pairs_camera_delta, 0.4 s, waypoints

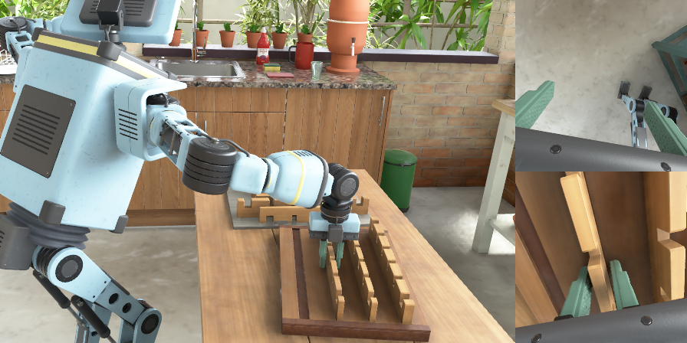R 172 215 1259, -4 93 37, 100 4 0, 24. L -560 -322 2003, -5 93 37, 77 27 -58, 110. Base. Camera 706, 5 -93 -37

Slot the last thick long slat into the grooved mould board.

R: position x=+1 y=-61 z=-10 rotation rx=-0.2 ry=+5.5 rz=+2.1 | L: position x=+0 y=+0 z=+0
